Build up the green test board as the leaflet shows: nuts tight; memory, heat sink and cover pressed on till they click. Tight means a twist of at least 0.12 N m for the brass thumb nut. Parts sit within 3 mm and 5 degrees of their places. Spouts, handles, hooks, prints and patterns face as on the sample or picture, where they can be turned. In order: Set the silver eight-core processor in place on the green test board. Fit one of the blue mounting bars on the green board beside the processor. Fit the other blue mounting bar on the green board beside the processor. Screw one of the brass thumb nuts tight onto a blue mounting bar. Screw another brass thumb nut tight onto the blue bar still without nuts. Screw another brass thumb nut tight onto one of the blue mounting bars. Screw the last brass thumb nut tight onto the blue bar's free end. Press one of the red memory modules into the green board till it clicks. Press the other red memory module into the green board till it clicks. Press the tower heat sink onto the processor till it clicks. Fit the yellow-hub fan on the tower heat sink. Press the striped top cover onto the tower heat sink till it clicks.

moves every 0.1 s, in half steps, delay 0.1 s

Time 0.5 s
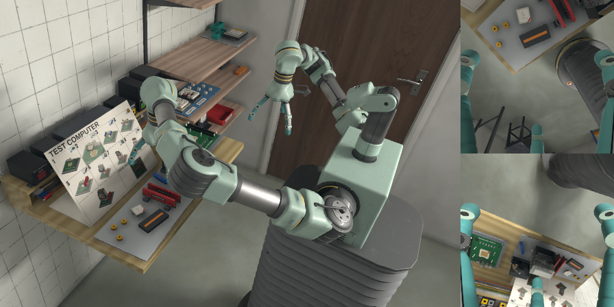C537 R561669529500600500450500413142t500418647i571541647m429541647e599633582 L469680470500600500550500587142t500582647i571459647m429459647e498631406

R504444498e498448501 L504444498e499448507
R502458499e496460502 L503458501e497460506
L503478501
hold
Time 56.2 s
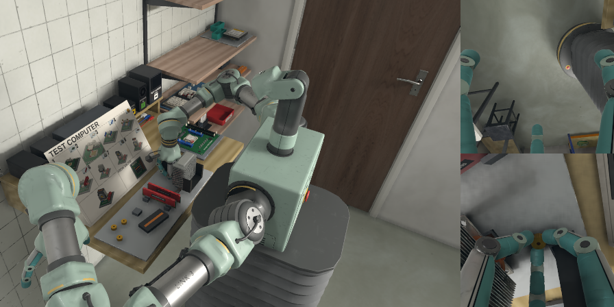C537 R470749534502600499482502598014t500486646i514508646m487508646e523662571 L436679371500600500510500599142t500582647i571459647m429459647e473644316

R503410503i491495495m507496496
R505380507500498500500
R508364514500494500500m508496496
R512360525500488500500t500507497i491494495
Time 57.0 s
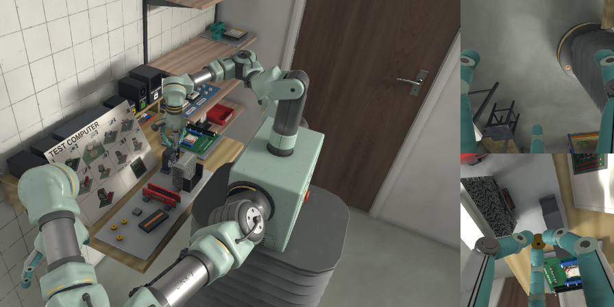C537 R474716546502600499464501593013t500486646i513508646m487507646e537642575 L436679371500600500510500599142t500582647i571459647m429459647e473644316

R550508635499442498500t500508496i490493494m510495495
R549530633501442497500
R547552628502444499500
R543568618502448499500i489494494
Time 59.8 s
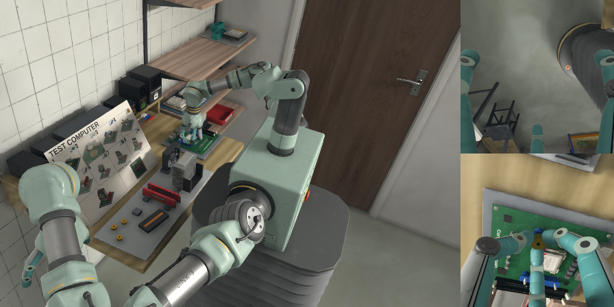C537 R488743584501600499433502574013t500487646i513508646m487508646e553656581 L436679371500600500510500599142t500582647i571459647m429459647e473644316

R502498499502638499500
R502498499502644499500
R502498499501646497500
R502498499501648497500
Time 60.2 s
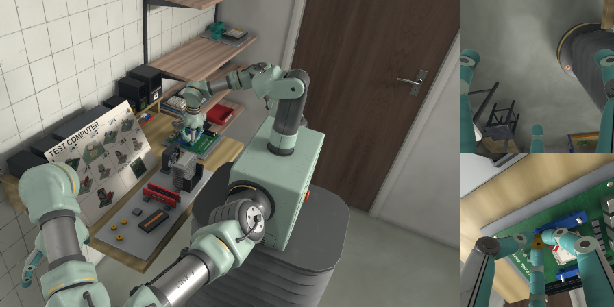C537 R488743584501600499495501600013t500487646i514507646m487508646e553656581 L436679371500600500510500599142t500582647i571459647m429459647e473644316

R502498499501648497500
R504500500502648499500
R504500500502646499500e498508501
R504498499501646497500
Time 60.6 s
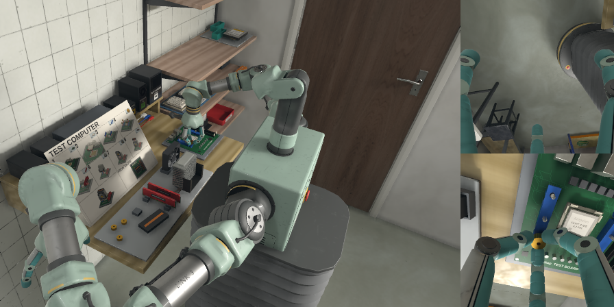C537 R488743584501600499577500564013t500486646i514507646m488508646e554659581 L436679371500600500510500599142t500582647i571459647m429459647e473644316

R504498499501646497500m508496496
R504498499501648497500
R504498499501648497500
R506500498501648497500
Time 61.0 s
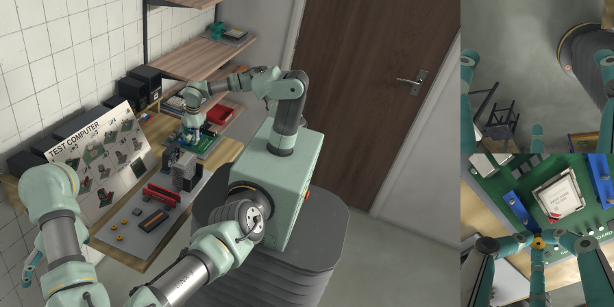C537 R488743584501600499600499497013t500486646i514507646m488508646e554660581 L436679371500600500510500599142t500582647i571459647m429459647e473644316

R506498498501646497500
R506500498501646497500
R506498498501646497500
R505500496501648497500
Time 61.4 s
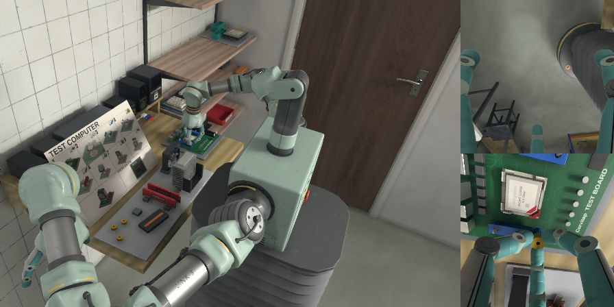C537 R488743585500600499558499418013t500486646i514506646m488507646e555663581 L436679371500600500510500599142t500582647i571459647m429459647e473644316

R505498496501648497500e497510499
R505498496501648497500
R505498496501646497500
R504500494499646498500
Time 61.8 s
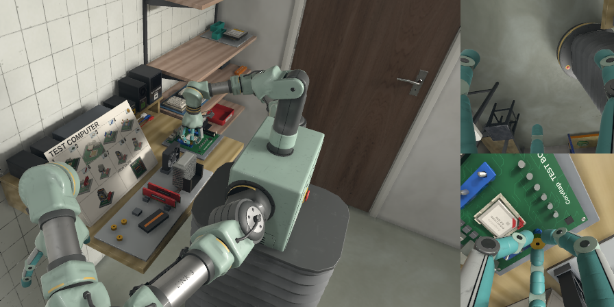C537 R488743585501600499479500402013t500486646i513506646m487507646e556664581 L436679371500600500510500599142t500582647i571459647m429459647e473644316

R502498495499646498500
R502498495499646498500t501509496i489496495m509495496
R502498495501646497500e493510498
R502498495501646497500
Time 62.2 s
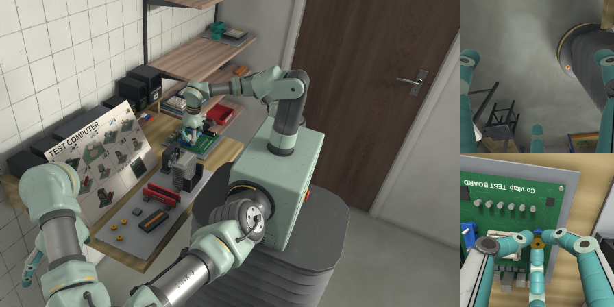C537 R488743585501600499414500449013t500486646i513507646m486507646e557667581 L436679371500600500510500599142t500582647i571459647m429459647e473644316

R500498496501640497500
R500498496500602500500
hold
R501498497500522500500
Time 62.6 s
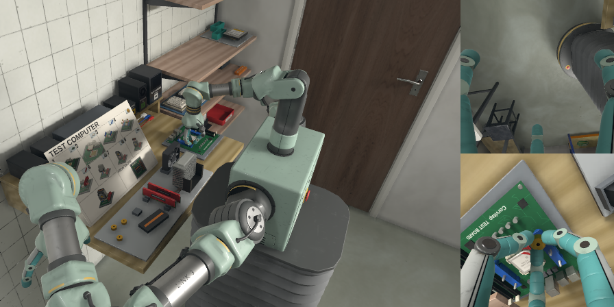C537 R489743585501600499400501507013t500487646i513508646m486507646e557668581 L436679371500600500510500599142t500582647i571459647m429459647e473644316

hold
hold
hold
R500498500501496502500t500504498i495497497m505497497
R500498500503486503500t500501500i499500500m501500500
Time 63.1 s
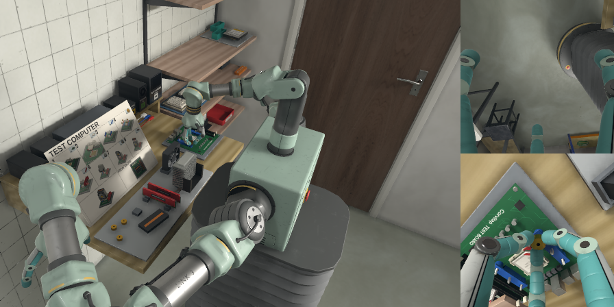C537 R489743584501600499401501512013t500487646i513508646m486507646e557668581 L436679371500600500510500599142t500582647i571459647m429459647e473644316

R500498500503448503500t500499500i501501500m499501500
R500496500503408501500t500498500i502501500m498502500
R500496500500376500500
R500494500500362500500
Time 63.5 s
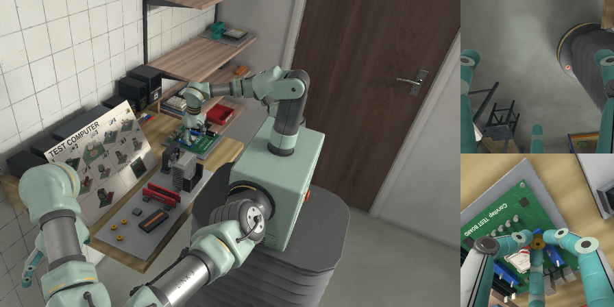C537 R488743585500600500402500481018t500484646i514509646m484508646e557667581 L436679371500600500510500599142t500582647i571459647m429459647e473644316

R500494500500358500500
R502496499500356500500e494484500
R502496499500356500500m500499500
R502498499500356500500
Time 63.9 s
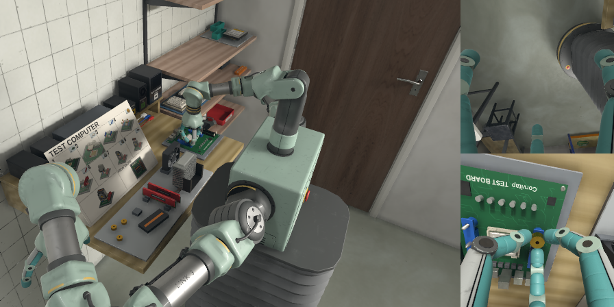C537 R488742585500600500445500416019t500483647i515509646m484509646e556665581 L436679371500600500510500599142t500582647i571459647m429459647e473643316

R502498499500356500500i499500500
R502498499500356500500
R502496499500356500500
R502498499500356500500t500500499e489486500
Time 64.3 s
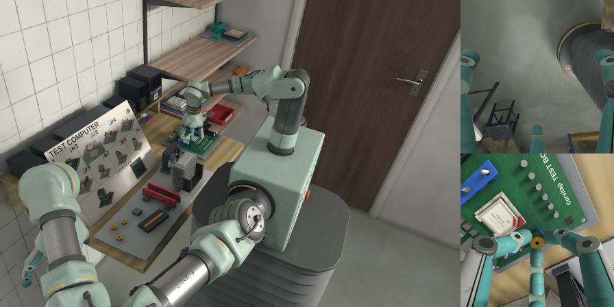C537 R488742585500600500523500403019t500484646i514509646m484508646e556663581 L436679371500600500510500599142t500582647i571459647m429459647e473643316

R502496499500356500500t500499500
R502498499500354500500
R502496499500356500500i501500500
R504498499500356500500m500501500
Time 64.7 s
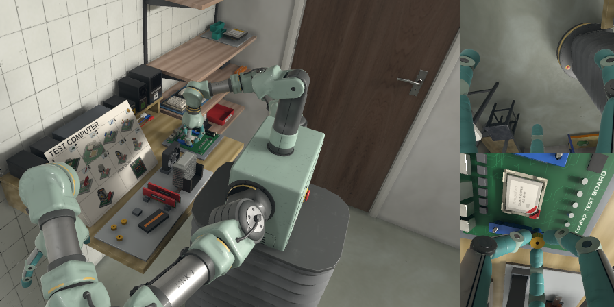C537 R488742585500600500586500449019t500483646i514509646m484508646e555661581 L436679371500600500510500599142t500582647i571459647m429459647e473643316

R502496499500356500500t500499500
R502498499500356500500i501500500
R502498499500356500500e489484500
R502498499500356500500
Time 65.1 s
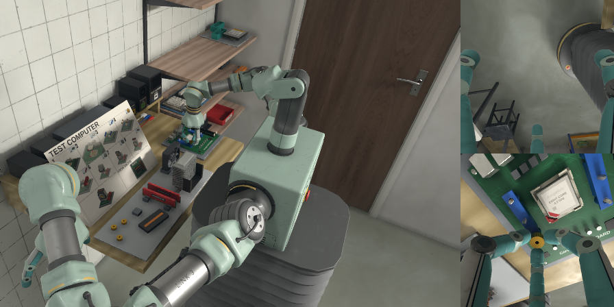C537 R488742585500600500596500527020t500482646i515509646m484509646e555659581 L436679371500600500510500599142t500582647i571459647m429459647e473644316

R502498499500354500500
R502496499500354500500
R502496499500356500500
R502498499500356500500
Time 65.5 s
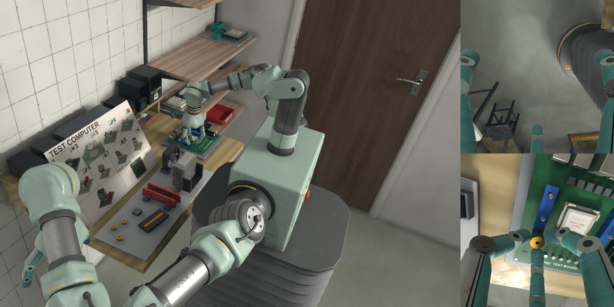C537 R488742585500600500546500589021t500482646i516509646m484509646e554657581 L436679371500600500510500599142t500582647i571459647m429459647e473644316

R502500499500356500500
R502500499500356500500
R502500499500356500500
R502500499500364500500
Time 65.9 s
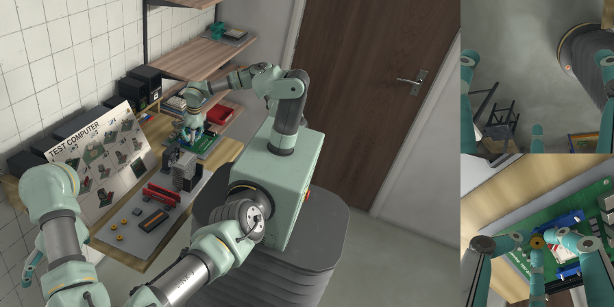C537 R488743585500600500468500595021t500482646i516509646m484509646e553656581 L436679371500600500510500599142t500582647i571459647m429459647e473644316

R502500499500400500500
R502500499500444500500
R502498499
hold
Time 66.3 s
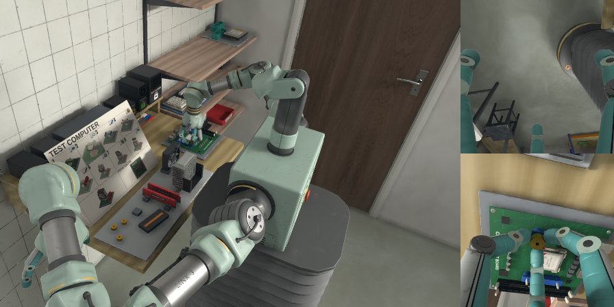C537 R488743585500600500424500565021t500482646i516509646m484509646e553655581 L436679371500600500510500599142t500582647i571459647m429459647e473644316

hold
hold
R502496499500504500500t500505500i496498500m504498500
R502496499500514500500
R503496501500550500500i496498500e493496498
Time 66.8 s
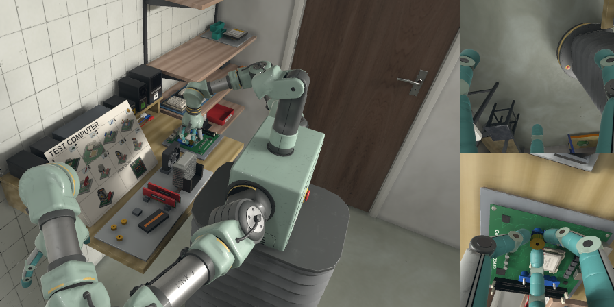C537 R488743585500600500424500565017t500484647i514509646m485509646e553655581 L436679371500600500510500599142t500582647i571459647m429459647e473644316

R503498501500592500500t500501499i499499499m501499499
R502498499500622500500t500504498i495497497m505496497
R502498499500638500500t500507497i492496496m507495496
R502498499500642500500t500508497i491496496m508495496
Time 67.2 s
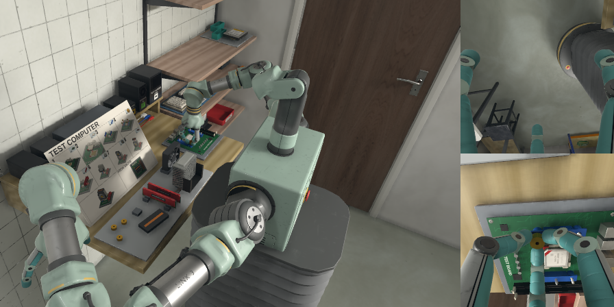C537 R488743585500600500455500589016t500484647i514507646m486508646e553655581 L436679371500600500510500599142t500582647i571459647m429459647e473644316

R502498499500644500500t500508496i490495495m508495495
R502498499500644500500t500509496i489495495m509494495
R502498499500644500500
R503498501500644500500i489495494
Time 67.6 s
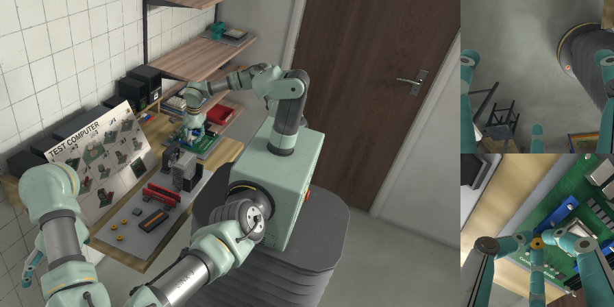C537 R488743585500600500542500591013t500486646i513507646m487507646e554658581 L436679371500600500510500599142t500582647i571459647m429459647e473644316

R503496501500644500500m509495495
R503498501502644499500
R502496499502644499500e496506500
R504496499500644500500
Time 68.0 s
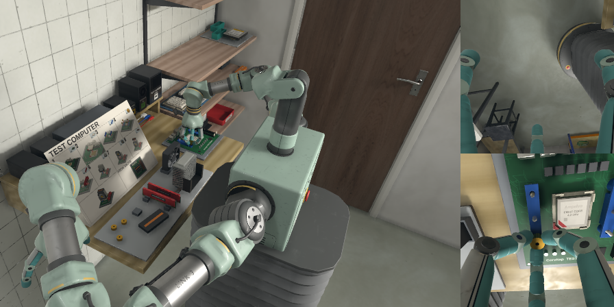C537 R488743585500600500591500542013t500485646i512507646m487507646e554659581 L436679371500600500510500599142t500582647i571459647m429459647e473644316

R502496499501644502500
R504498499500644500500
R504498499500644500500i491494495
R504496499500644500500
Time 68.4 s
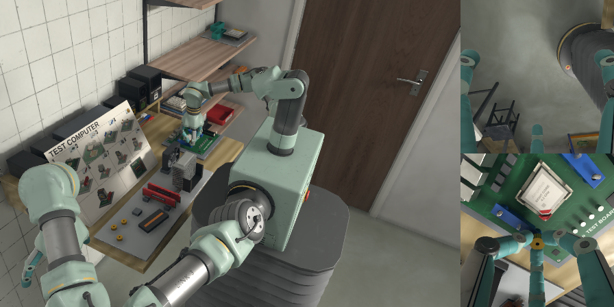C537 R488743585500600500589500454013t500486646i512508646m487507646e555661581 L436679371500600500510500599142t500582647i571459647m429459647e473644316

R502496499500644500500
R502498499500644500500
R502498499500644500500e497508499
R504496499500644500500
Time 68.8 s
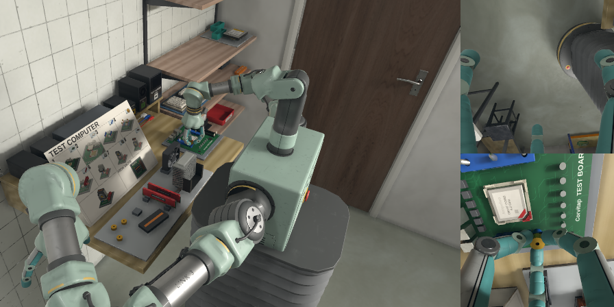C537 R488743585500600500537500407013t500485646i513507646m487507646e556663581 L436679371500600500510500599142t500582647i571459647m429459647e473644316

R504496499500644500500
R504498499500644500500
R502498499500644500500
R502496499500644500500
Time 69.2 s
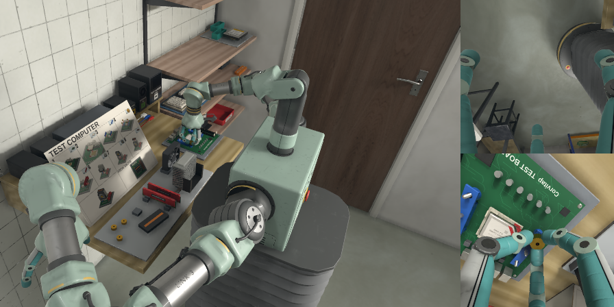C537 R488743585500600500459500409013t500486646i513507646m487507646e556665581 L436679371500600500510500599142t500582647i571459647m429459647e473644316

R502496499500644500500
R502498499500644500500
R502496499500636500500e499512498
R502496499500598500500
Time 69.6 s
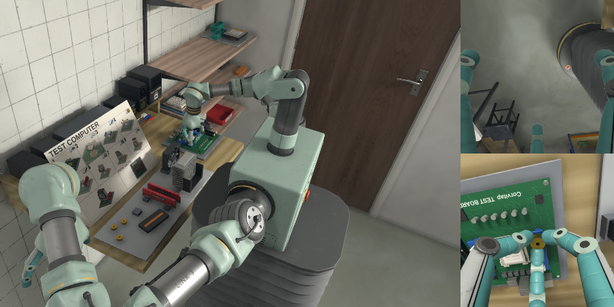C537 R488743585500600500406500467013t500486646i513508646m487507646e557667581 L436679371500600500510500599142t500582647i571459647m429459647e473644316

R502496499500556500500
Rt500507497i491495496m507496497
Rt500506497i493496496m506497498
hold
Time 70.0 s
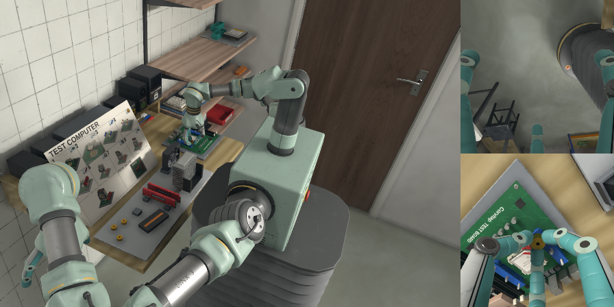C537 R488743585500600500401500510014t500486646i513508646m487508646e557668581 L436679371500600500510500599142t500582647i571459647m429459647e473644316

Ri492496496
R502498499501498502500t500503498i496498498m503498498
R502498499501494502500t500500501i499500500m500500499
R502496499500470500500t500499500i501501500m499501500
R502496499500428500500t500498500i502501500m498501500
